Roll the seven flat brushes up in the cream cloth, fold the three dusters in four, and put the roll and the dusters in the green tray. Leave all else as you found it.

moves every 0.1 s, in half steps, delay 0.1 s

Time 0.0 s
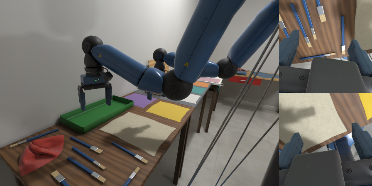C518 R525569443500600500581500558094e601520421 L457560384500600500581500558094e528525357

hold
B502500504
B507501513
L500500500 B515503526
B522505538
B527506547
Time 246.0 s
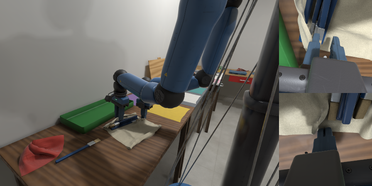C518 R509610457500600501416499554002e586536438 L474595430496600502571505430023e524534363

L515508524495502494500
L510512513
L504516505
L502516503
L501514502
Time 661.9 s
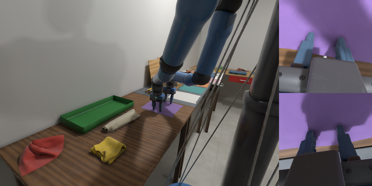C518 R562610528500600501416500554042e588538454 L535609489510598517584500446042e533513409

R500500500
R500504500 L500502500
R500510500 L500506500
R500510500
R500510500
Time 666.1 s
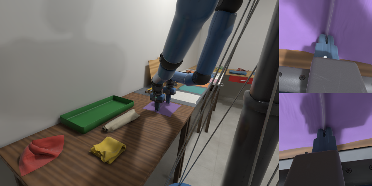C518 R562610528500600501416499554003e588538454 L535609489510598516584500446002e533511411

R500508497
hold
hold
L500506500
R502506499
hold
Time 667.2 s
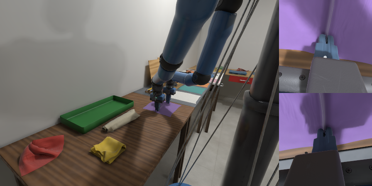C518 R561610528500600501416499554003e588538454 L535609489510598516584500446002e533512411

hold
hold
L499504498
hold
hold
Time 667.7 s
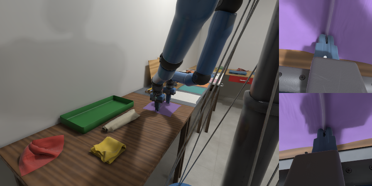C518 R561610528500600501416499554003e588538454 L535609489510598516584500446002e533511411

hold
L499506498
R502506499
hold
R500508497
L499504498
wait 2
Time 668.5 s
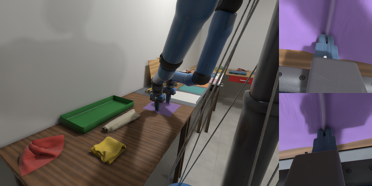C518 R562610528500600501416499554003e588538454 L535609489510598516584500446002e533511411

hold
L499506498
hold
hold
L499504498
hold
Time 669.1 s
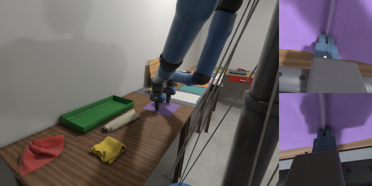C518 R561610528500600501416499554003e588538454 L535609489510598516584500446002e533511411

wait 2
R500506497497500500496
R500504497 L500502497
R500502497497500500500 L499500496
R500498497 L499496496
R500490497 L498488497
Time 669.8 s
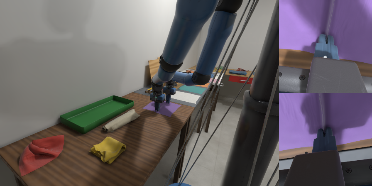C518 R561610528500600500416500554002e588538454 L535609489510598516584500446002e533514409

R500480497 L499480498
R500470497 L499472496
R500464497 L501464494
R499458496 L499460496
R498456497 L498458494
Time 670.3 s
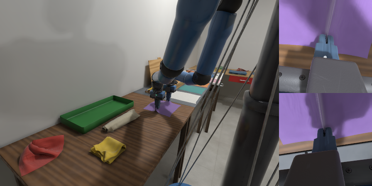C518 R561603527500600500416500554002e589538452 L535602488510598516584500446002e533520402

R498458497 L498456494
R498458494 L498458494
R497458492 L496460491498500501500
R493458490501500502500 L493458488500500503500
R488456484 L491454482
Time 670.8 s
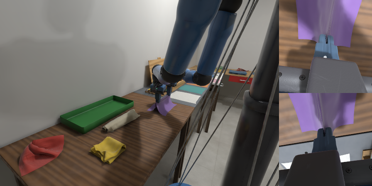C518 R561592526500600500416500554002e589538452 L534591487510598516584500446002e533523398

R487454480502500503500 L489456476500500503500
R485456476 L486458475501500504500
R482460473502500503500 L484462472501500504500
R482470473 L483470470501500504500
R481480472500500503500 L481480472
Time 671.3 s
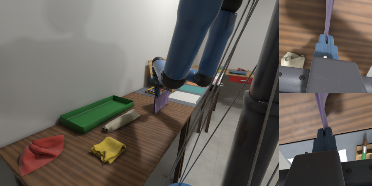C518 R557580520497600502416497554002e590539448 L531579480507598517584504446002e533527391

R477490470 L479490468498500504500
R476496468 L475496466497500502500
R470498463 L470498463497500502500
R465500459 L465498459497500502500
R462500456 L461500454
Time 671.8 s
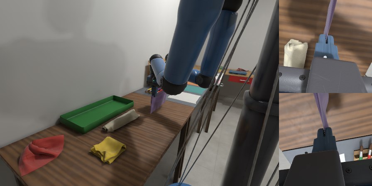C518 R549577510496600502416496554002e591539442 L523576471504599516584506446002e531532382

R458500454 L458500454497500502500
R457500455 L458498454
R457500455 L457498455496500501500
R459500458 L459500458494498502500
R461500461 L463500463
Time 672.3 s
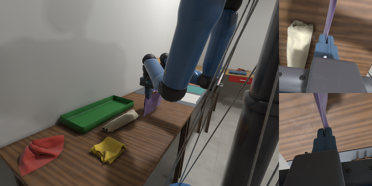C518 R538577498496600502416496554002e591539440 L512576458503599514584505446002e529535374

R468500467 L468500467497500502500
R472500473 L473500470
R480500480 L480498480
R486500488 L488500487498500501500
R494500495 L495500494
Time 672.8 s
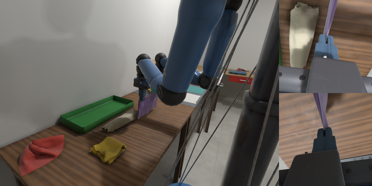C518 R530577491496600502416496554002e591539439 L505576451502599512584505446002e528536370

L499500498498500501500
hold
hold
hold
hold
